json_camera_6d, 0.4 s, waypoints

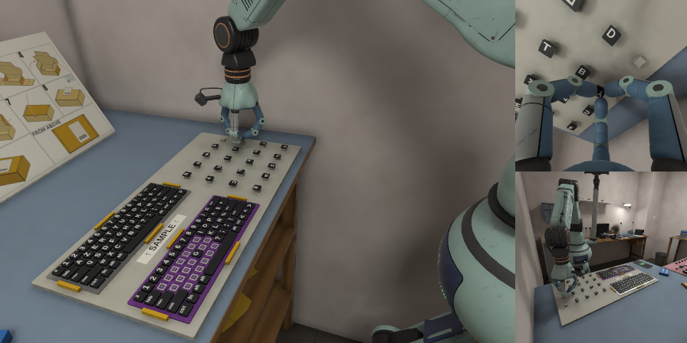R -43 -81 914, 1 85 52, 19 -51 84, 13, tips 0 -15 133, 12 6 133, -13 7 133. Base. Camera 435, -2 -85 -52
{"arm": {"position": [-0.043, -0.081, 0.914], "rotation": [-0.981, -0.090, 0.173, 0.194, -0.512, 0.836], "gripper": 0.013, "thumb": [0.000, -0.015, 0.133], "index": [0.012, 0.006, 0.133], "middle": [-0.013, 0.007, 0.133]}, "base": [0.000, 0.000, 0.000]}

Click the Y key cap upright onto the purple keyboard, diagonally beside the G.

{"arm": {"position": [-0.058, -0.037, 0.842], "rotation": [-0.880, 0.260, -0.398, -0.476, -0.449, 0.756], "gripper": 0.000, "thumb": [0.000, -0.011, 0.131], "index": [0.005, 0.003, 0.129], "middle": [-0.008, 0.005, 0.129]}, "base": [0.000, 0.000, 0.000]}
